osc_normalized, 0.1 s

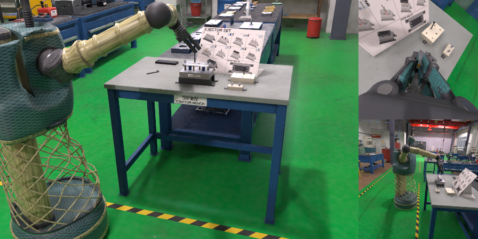R 863 -338 203, 52 -37 -77, -58 -82 0, 10. Base. Camera -621 -1765 706, 62 66 -42, 72 -69 -3

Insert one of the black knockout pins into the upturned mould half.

[-0.001, 0.002, -0.014, 0.000, 0.000, 0.000, 1.00, 0.000, 0.000, 0.000]
